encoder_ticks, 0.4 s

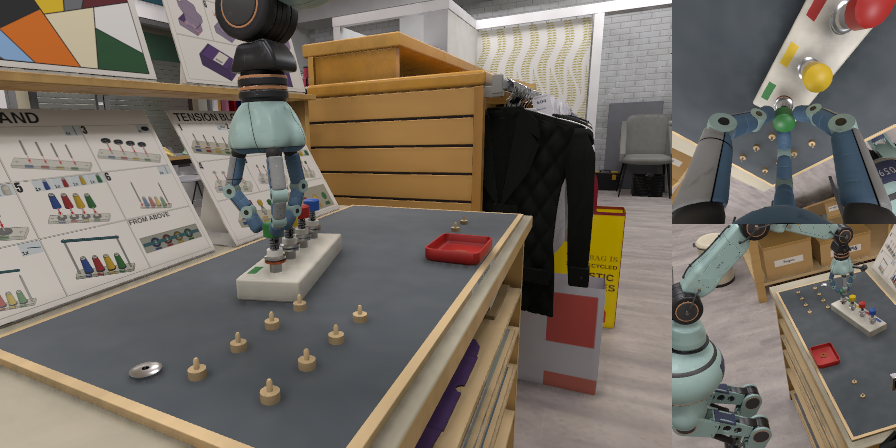R joints -5 35 72 -1 62 167, 578 50 105, 0 0 -100, -95 -31 0, 25, tips 0 -21 146, 18 10 146, -18 11 146. Torso joints 156. Base. Camera 228 502 221, 48 -85 -21, -87 -49 -4
1993,2443,2868,2036,2754,3950,25,0,-21,146,18,10,146,-18,11,146,156,0,0,2048

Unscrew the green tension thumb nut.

1993,2444,2872,2036,2748,3950,7,0,-12,143,6,3,140,-8,5,141,156,0,0,2048
